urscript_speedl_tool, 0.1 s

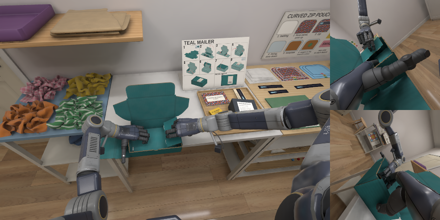R 46 611 387, -41 83 38, -90 -31 -30, 53, tips 15 13 125, 24 84 125, 6 78 125, -10 40 64, -22 39 58. L -135 678 371, 23 97 7, -97 23 -10, 53, tips 123 -15 39, 23 -81 105, 5 -84 108, -13 -78 106, -32 -69 91. Base. Head -7 49. Camera 1489, 0 75 66, 100 0 0

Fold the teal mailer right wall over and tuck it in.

speedl(in_tool([0.012, 0.000, 0.021, 0.31, -0.05, 0.02]), a=5) # right
rq_move(121) # right
set_thumb([0.000, 0.000, 0.000]) # right
set_index([0.000, 0.000, 0.000]) # right
set_middle([0.000, 0.000, 0.000]) # right
set_ring([0.000, 0.000, 0.000]) # right
set_little([0.000, 0.000, 0.000]) # right
speedl(in_tool([0.000, 0.000, 0.000, 0.00, 0.00, 0.00]), a=5) # left
rq_move(114) # left
set_thumb([0.000, 0.000, 0.000]) # left
set_index([0.000, 0.000, 0.000]) # left
set_middle([0.000, 0.000, 0.000]) # left
set_ring([0.000, 0.000, 0.000]) # left
set_little([0.000, 0.000, 0.000]) # left
set_base([0.000, 0.000, 0.00])
set_head([0.00, 0.00])
